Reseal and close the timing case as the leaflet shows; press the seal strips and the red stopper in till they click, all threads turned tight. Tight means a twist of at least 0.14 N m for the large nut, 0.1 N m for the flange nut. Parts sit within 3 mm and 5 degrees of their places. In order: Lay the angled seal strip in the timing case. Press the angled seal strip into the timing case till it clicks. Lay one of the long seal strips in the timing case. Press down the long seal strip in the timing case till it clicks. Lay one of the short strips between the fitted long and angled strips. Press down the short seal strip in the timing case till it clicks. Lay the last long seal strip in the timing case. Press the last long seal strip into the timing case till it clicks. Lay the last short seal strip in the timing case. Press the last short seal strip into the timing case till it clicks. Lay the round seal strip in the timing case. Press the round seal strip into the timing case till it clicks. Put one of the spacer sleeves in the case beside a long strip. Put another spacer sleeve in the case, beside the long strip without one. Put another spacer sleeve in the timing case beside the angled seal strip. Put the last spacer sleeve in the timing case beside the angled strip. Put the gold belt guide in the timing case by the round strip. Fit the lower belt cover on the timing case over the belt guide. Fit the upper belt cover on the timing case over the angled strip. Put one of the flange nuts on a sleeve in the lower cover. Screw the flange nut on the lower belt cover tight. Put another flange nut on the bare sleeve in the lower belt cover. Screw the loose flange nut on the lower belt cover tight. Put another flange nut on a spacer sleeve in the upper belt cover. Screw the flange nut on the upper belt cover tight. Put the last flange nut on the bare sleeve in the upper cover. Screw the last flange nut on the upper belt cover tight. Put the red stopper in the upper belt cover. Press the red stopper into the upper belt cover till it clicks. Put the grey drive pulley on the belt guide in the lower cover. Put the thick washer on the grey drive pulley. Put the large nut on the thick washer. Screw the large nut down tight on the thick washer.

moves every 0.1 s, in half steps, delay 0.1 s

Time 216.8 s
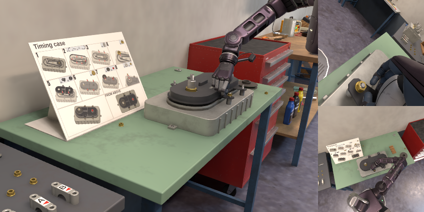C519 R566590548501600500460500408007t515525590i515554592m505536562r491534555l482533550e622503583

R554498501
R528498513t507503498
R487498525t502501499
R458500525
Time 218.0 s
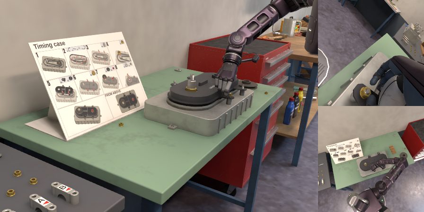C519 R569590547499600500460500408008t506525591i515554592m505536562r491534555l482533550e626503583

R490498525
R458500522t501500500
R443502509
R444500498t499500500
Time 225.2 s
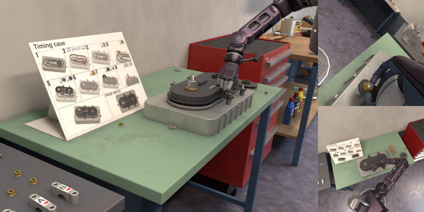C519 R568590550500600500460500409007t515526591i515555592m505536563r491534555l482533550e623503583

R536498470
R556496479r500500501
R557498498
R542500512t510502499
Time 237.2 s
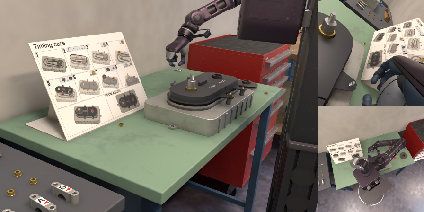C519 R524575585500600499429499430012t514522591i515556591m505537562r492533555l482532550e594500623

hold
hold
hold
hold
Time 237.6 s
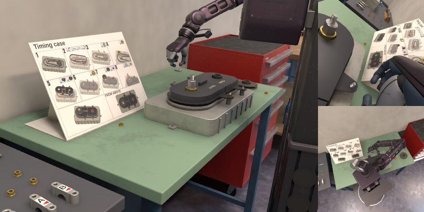C519 R524575584500600499429499430012t514522591i515556591m505537562r492533555l482532550e594500622

hold
R485502474t500499500i499501500
R467506452
R448514425i500501500
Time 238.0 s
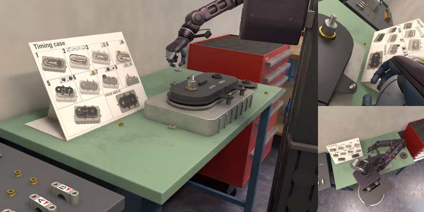C519 R523575582500600499429500430013t514522591i514557591m505537562r492533555l482532550e593500622

R437520413500502500500
R433526405
R434528404
R436530405500502500500
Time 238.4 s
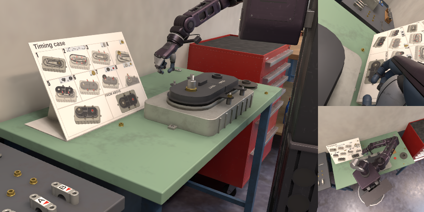C519 R511580567500600499428500430013t514521591i514557591m505537562r492533555l482532550e576505621

R436532405
R436534408502502501500
R438536409502502501500e413550445
R438538409e416550438
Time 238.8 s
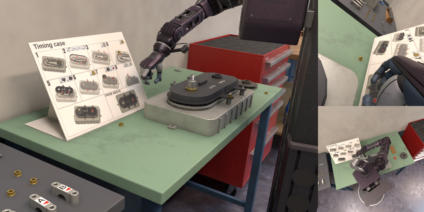C519 R499586549501600500428500431013t514521591i514557591m505537562r492533555l482532550e557515614

R438542409e421548432
R439546410500502503500e429552426
R441548412
R444554417
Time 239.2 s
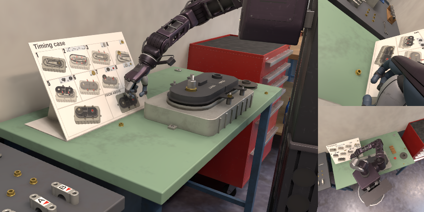C519 R487594533500600500427500431013t514521591i514557591m505537562r492533555l482532550e541524601

R449558427500502500500
R464558446
R478550466
R492532485
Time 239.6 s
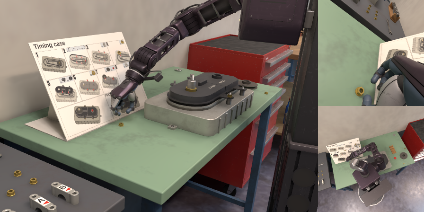C519 R479605520501600500426500432013t514521591i514557591m505537562r492533555l482532550e532533586

hold
hold
hold
hold
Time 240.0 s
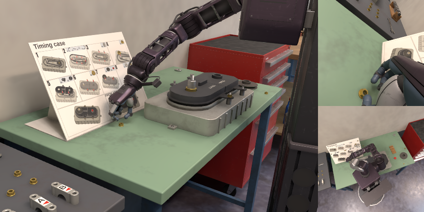C519 R478608519500600500426500432013t514521591i514557591m505537562r492533555l482532550e532535583

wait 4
R501510498502502501500
R502522501
R503528500
R501522498500502500500
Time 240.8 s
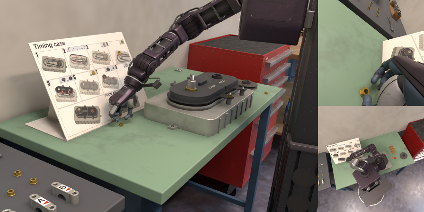C519 R478609519500600500426500433013t514521591i514557591m505537562r492533555l482532550e532536583

R500512497
hold
hold
hold
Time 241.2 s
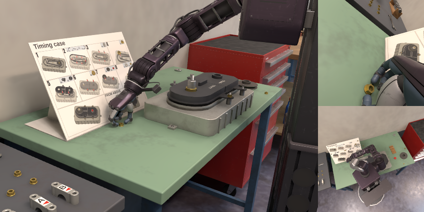C519 R478612520500600500425500434013t514521591i514557591m505537562r492533555l482532550e533538581

Rt500505500i500495500
R501502498
Ri500495500
Ri501495500
Ri501495500
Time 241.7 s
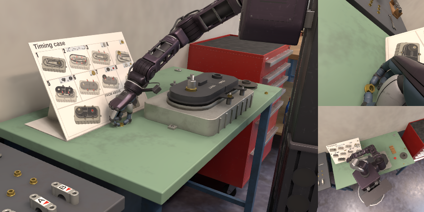C519 R478613520500600500425500434006t514526591i515552592m505537562r492533555l482532550e533538581

Rt500497500i500495500
Rt501500499i500499499
Rt501504498i500498498m500500499r500501499l500501499
Rt501507497i501496497m500500497r500500497l500500498
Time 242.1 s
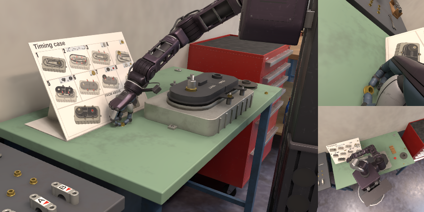C519 R478613520500600500425500433006t514525590i515549592m505537562r492533555l482532550e533538581

hold
Rt500507497i501493497m500500497l501500498
R503482500m500500497r500500498l501500498
R506454502500496500500r500500498
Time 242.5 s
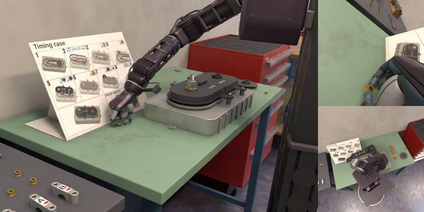C519 R478613520500600500425500433005t514526590i515550592m505537558r492533552l483533548e533538581

R516428518500492500500m500500497r500500498l500500498
R534414541500490500500e514438571
R553418565500488500500m500500498r500500498l500500498e534434588
R566428581500488500500m500500498r500500498e548430592
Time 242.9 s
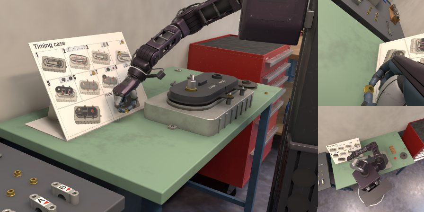C519 R482600525500600500428500430005t514526590i515550592m506537555r492533550l483533545e534531589

R572444589501486498500
R574454593501486498500
R575464594501486498500m500501499r499501499l500501499
R577470595498488499500
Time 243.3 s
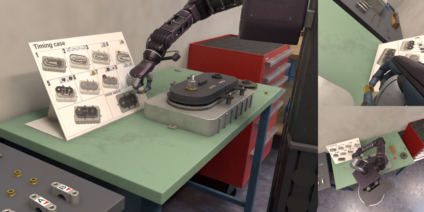C519 R495589541499600501435500424005t514526590i515550592m506537553r492533549l482533544e544519606

R577474598500488500500
R579478599500486500500
R577484598501486498500
R577488598501486498500
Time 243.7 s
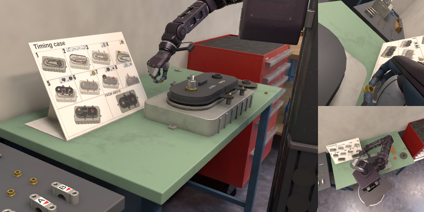C519 R509584560499600500441500419006t514526590i515550592m505538553r491534548l482534544e561508617

R569494586501488498500
R556500570500490500500
R537504544
hold
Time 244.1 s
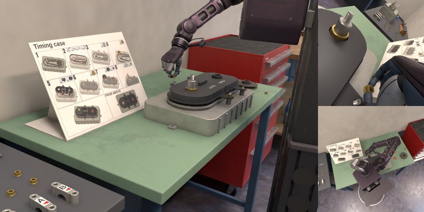C519 R521584576499600500447500415006t514526590i515550592m505538553r491534548l482534544e579503622

hold
R498500499
hold
hold
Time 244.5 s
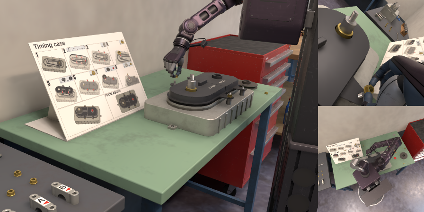C519 R522584577499600500448500415006t514526590i515550592m505538553r491534548l482534544e582503622

hold
R498504499499500502500
R497508500497500503500
R497510500497500503500r500501499l500501499
R498510499
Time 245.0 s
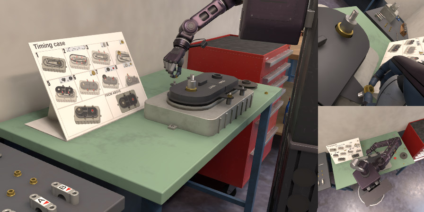C519 R522585577498600500447499415006t514526590i515550592m505538553r491534548l482534544e582503622

R500510497
R500512497
R500510497r500501500
R500510497
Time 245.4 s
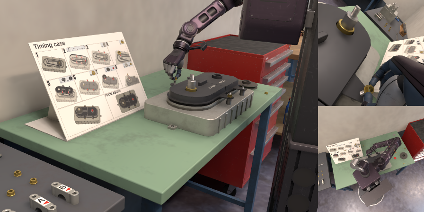C519 R522587578498600499447498415006t514526590i515550592m505538553r492535547l482535543e581504622

R500510497
R500512497
R500512497
R500510497
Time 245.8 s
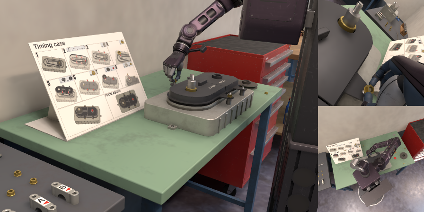C519 R522589578498600499447498415006t514526590i515550592m505538553r492536547l482535543e580505622

R500506497
R500498497
hold
hold
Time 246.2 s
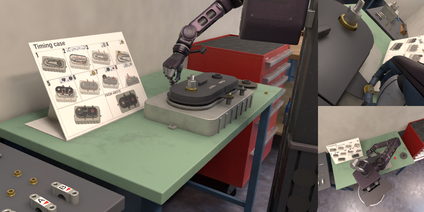C519 R522590577497600499447498415006t514526590i515550592m505538553r492536547l482535543e580506622

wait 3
R501500498t501505498i501495497
Rt500501500i500499500
Rt500498500i500502500
hold
Rt500498500
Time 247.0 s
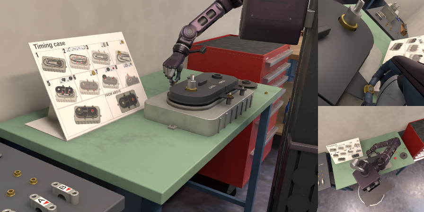C519 R522590577498600499448498415006t514525590i515550592m505538553r492536547l482535543e580506622

Rt500501500i499503500m500500501r500500501l500500501
R494498501m500499504r500500503l500500502
R478498508500500497500i500501500m500500505r500499503l501498503
R468498507501500496500m500500505r500498505l501498504
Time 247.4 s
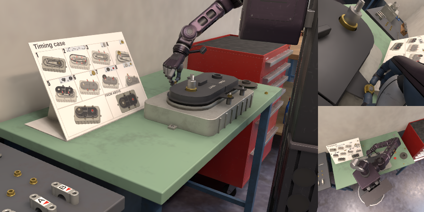C519 R522590578498600499447498415008t514525590i515553592m505537554r492535548l482535544e580506622

R481498492m500500505r500499504l500499502
R506498474m500499504r500500504l500500501
R537498468r500500502l500500501
R551498480r500500502l501499502
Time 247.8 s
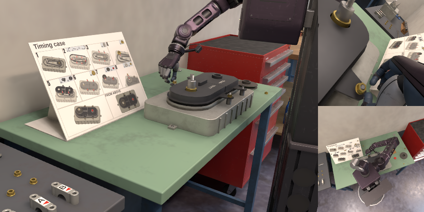C519 R518590577500600499447499415008t514525590i515553592m506537561r492534553l482533547e576506621

R551500495t506501500m500500501
R536502509t510502500
R497500526l500500501
R466500529t500501500
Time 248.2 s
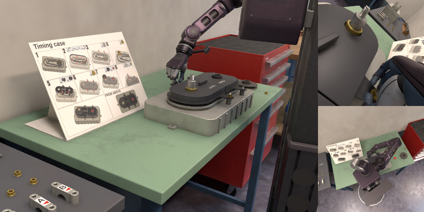C519 R526589577499600499447499415007t515525591i515553592m506536562r492534555l483532549e582505622

R448500516t499500500l500501501
R442498504
R455500491e464498496
R497504472
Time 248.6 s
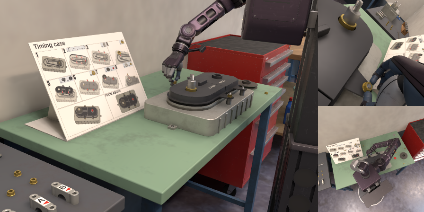C519 R520589579499600499448499415007t515526591i515554592m506536562r492534555l482533550e578507621

R537500465
R553496477
R555498494
R541500510t511502499
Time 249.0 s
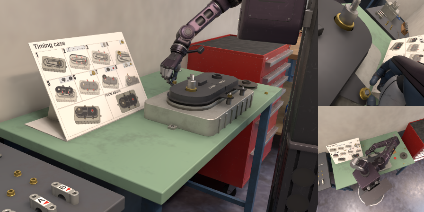C519 R521590576499600500447499415009t505524591i515553592m506536562r492534555l482533550e578505622

R497500526
R466500529t501501499
R448500516t499500500
R442498504
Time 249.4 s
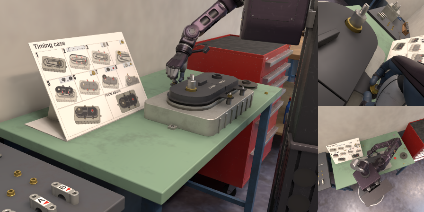C519 R525590578501600499448499415006t516526590i516553591m506536562r492534555l482533550e581505622

R452498492
R497504472
R538500467
R553496477e527488505
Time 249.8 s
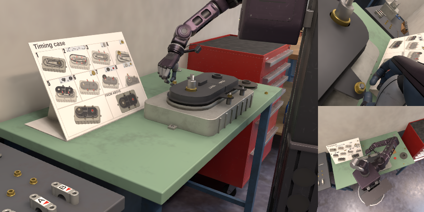C519 R518590577500600499448499415007t515526591i515553592m506536562r492534555l482533550e576506621

R555498494
R541500510t511501499
R499500526t507502499
R466500529t501501500
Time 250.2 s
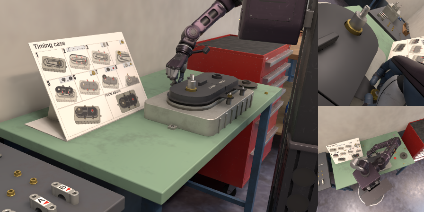C519 R526590577499600499447499415008t514525591i515553592m506536562r492534555l482533550e581504622

R446500515t499500500
R442498504
R455500491i499500500
R499504473
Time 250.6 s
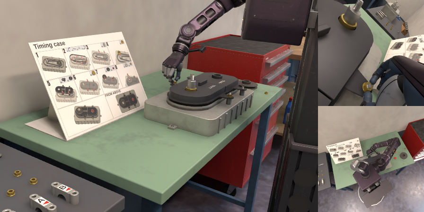C519 R520589579499600499448499415007t515526590i515554592m506536562r492534555l482533550e577506622

R538498467
R553496477
R553498492
R535500508t509503499
